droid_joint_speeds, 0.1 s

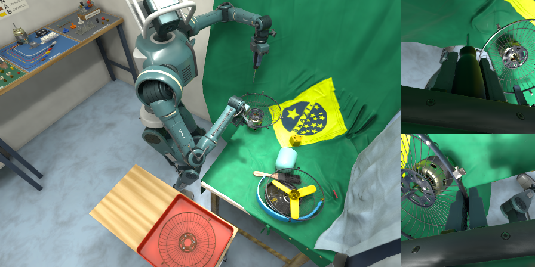R joints 26 23 -46 115 37 -92 -85, 400 -46 864, 22 30 -93, -58 -73 -37, 5. L joints 85 52 -75 105 -89 101 80, 449 233 1047, 0 -1 -100, 45 -89 1, 29. Torso joints 432. Base. Camera 328 -888 1820, -11 61 -78, 99 14 -4

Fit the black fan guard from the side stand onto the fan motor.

[-0.03, 0.01, -0.02, -0.02, -0.04, 0.05, -0.01, 1.00, 0.00, 0.00, 0.00, 0.00, 0.00, 0.00, 0.00, 1.00, 0.000, 0.000, 0.000, 0.00]
